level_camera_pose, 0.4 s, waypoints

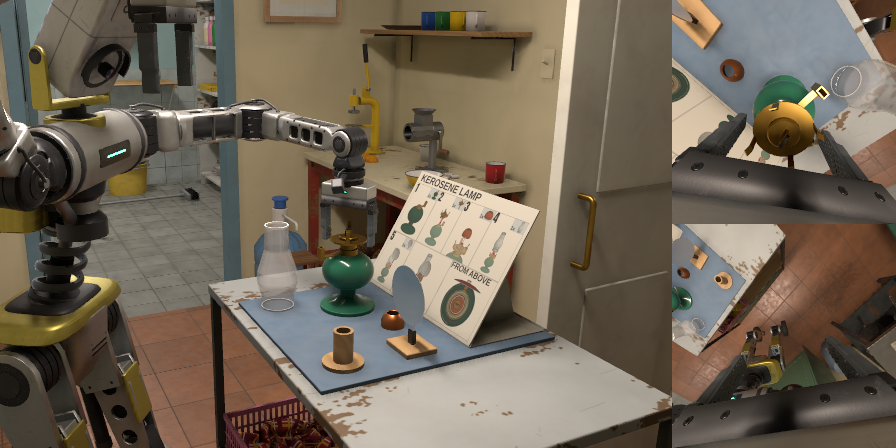R -221 72 946, 0 100 0, -15 0 -99, 110. L 32 445 1463, 0 100 0, -87 0 50, 100. Base. Camera 618, 0 27 96, 100 -1 0
R445518486500600500485500401110 L508611616500600500413500550100 B500500500

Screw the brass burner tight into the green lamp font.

L508612616500600499402500479100
